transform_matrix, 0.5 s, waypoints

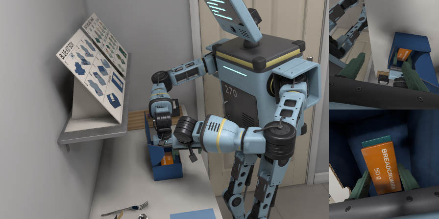R 449 -72 909, 4 -1 -100, 94 -34 4, 57. L 425 127 1051, -25 -50 -83, 89 -45 0, 80. Base. Camera 881 1090 1759, -33 -84 -43, -91 41 -11
right matrix: 0.343 0.939 0.038 0.449 0.939 -0.343 -0.008 -0.072 0.005 0.039 -0.999 0.909; gripper: 0.057
left matrix: 0.375 0.892 -0.252 0.425 0.737 -0.451 -0.503 0.127 -0.563 0.003 -0.827 1.051; gripper: 0.080
base: 0.000 0.000 0.000

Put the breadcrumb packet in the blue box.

right matrix: 0.345 0.938 0.041 0.448 0.939 -0.345 -0.009 -0.073 0.006 0.041 -0.999 0.903; gripper: 0.072
left matrix: 0.375 0.892 -0.251 0.426 0.737 -0.451 -0.503 0.128 -0.563 0.004 -0.827 1.052
